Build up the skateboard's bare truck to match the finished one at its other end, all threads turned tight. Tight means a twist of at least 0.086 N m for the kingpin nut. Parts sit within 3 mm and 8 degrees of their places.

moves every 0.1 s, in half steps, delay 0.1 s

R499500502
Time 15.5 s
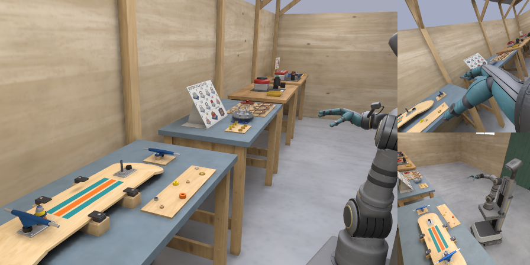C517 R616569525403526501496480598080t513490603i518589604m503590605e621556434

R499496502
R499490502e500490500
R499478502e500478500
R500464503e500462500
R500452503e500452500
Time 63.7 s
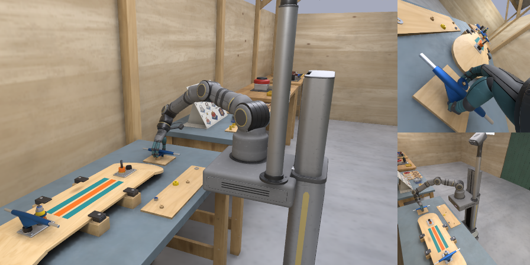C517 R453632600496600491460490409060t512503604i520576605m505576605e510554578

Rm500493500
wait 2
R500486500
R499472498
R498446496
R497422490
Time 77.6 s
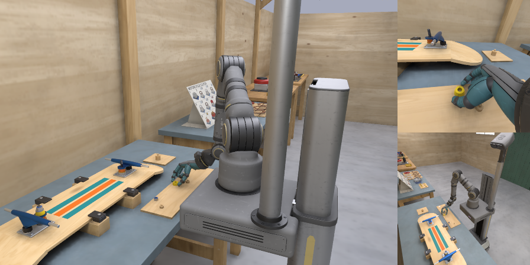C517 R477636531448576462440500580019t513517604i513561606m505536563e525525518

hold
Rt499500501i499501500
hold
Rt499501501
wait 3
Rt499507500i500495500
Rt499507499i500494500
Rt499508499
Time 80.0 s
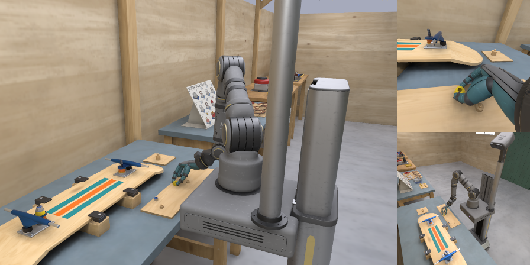C517 R477636531448577462440500580008t513525604i513554606m505537556e525525518

R484444500500494500500t501507498i501493498m500500498
R468420499500488500500t501504499i501495499m500501499
R440410499500480500500i501496499m500500501
R417410498500474500500
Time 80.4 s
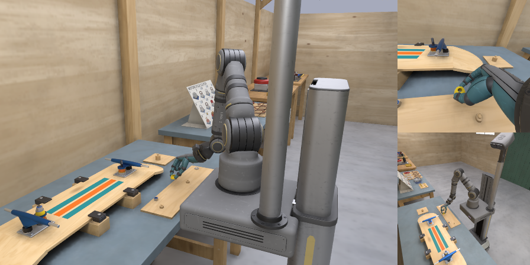C517 R475627531450577460437500578008t513525604i513555606m506537554e525519512

R394422498500470500500t500506498i500494498
R383430498500466500500t500507498
R374440498500464500500i501493498
R371444498500462500500
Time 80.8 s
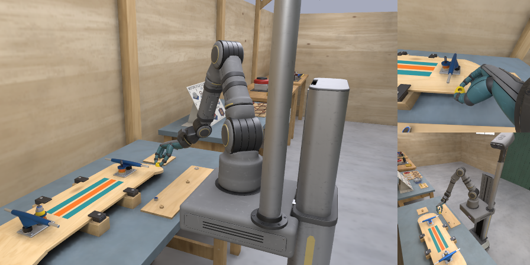C517 R458614530457577452425500566008t513525604i513555605m506537555e521513504

R371452498500462500500t501505499i501494499
R375458497500464500500t501504499i500496499
R389474497500470500500m500500501
R403492498500476500500
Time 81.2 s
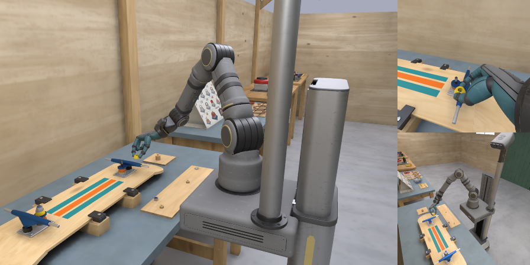C517 R438607530469577444413500549008t513525604i513555606m506537555e513515504

R427508499498484501500
R447516499
R470514500501496502500
hold
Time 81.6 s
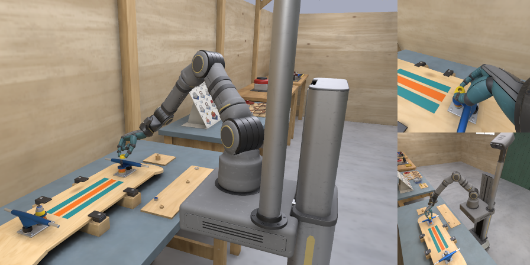C517 R426607529474576441409501540008t513525604i512555605m506537556e506521508

hold
hold
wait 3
R500504500
R500510500
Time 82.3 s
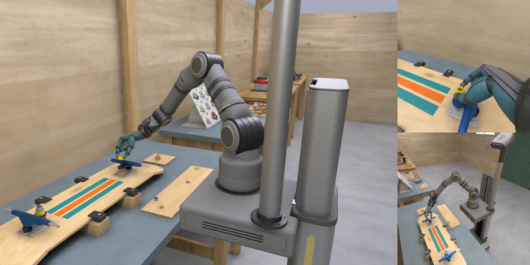C517 R425608529474577441408500540008t513525604i512555605m506537556e505522508

R500514500
R500518500
R500528500
R500536500
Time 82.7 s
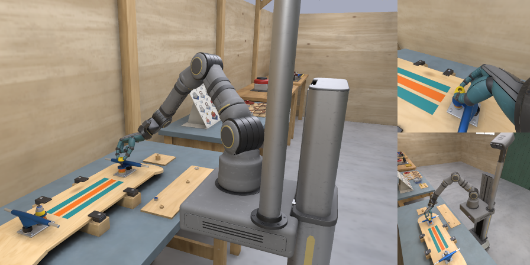C517 R425610529474577441408500540008t513525604i512555605m506537556e505523509

R498534501
R500528500
R500516500
R500508500
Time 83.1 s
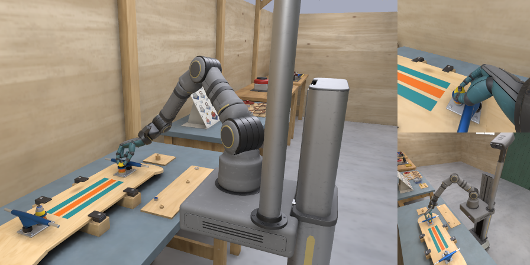C517 R425615529474577441408500540008t514525604i512555605m506537556e504526512

hold
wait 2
Rt500502500i501498500
Rt500501500i500500501
Rt500499500i500501500
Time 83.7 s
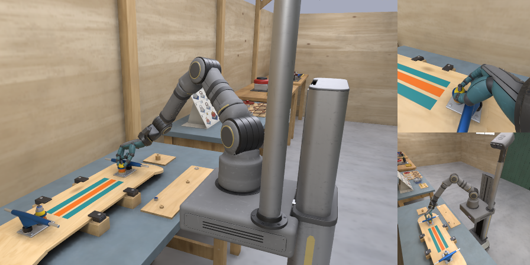C517 R425616529474577441408500540009t514524604i513555606m506537556e504527512

Rt500498500i500501500
Rt500497500i500502499
Ri500503500
hold
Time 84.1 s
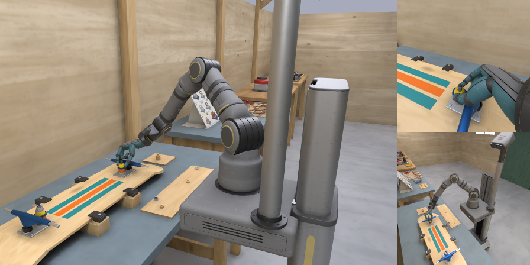C517 R425616529474577441408500540012t514522605i513557606m506537556e504527512

Rt500499500i500501500m500500503
R500494500m500500504
R501484502t499499500m500500505
R504470507m500499503
R507454517m500500502
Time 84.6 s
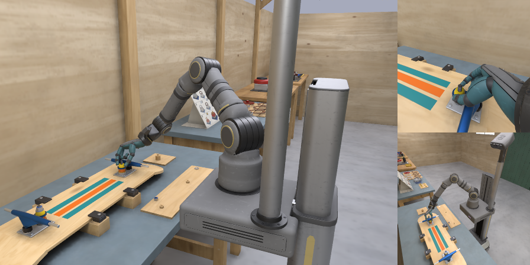C517 R425616529474577441408500540014t513521604i513559606m506536560e504526512

R510448522
R508454523
R507468517
hold
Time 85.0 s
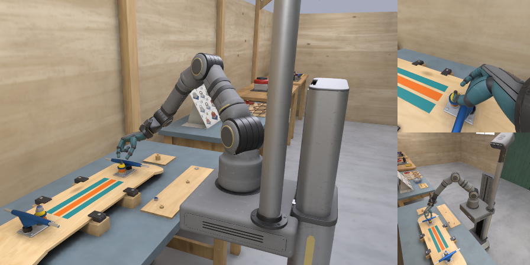C517 R427608532474577441408500540014t513521605i513559606m506536562e505523509

hold
R501498502
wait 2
Rt500499500i500501500
Rt500492501i500509501
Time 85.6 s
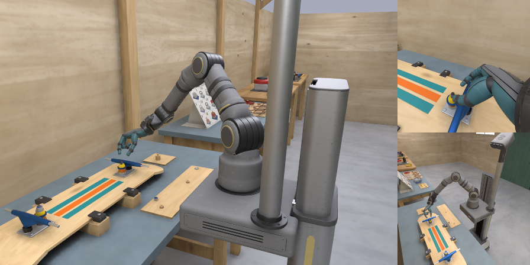C517 R427606533474577441408500540014t513520605i513559606m506536562e506522509

Rt500482501i500520501
Rt500474500i500526499
Rt500476498i500521497
hold
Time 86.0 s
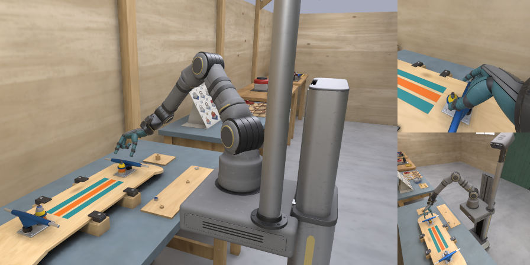C517 R427606533474577441408500540046t513500606i513581606m506536562e506522509

hold
hold
hold
R513500507502500499500t500505501i500494500
R529500516505500497500t500509500i500489494
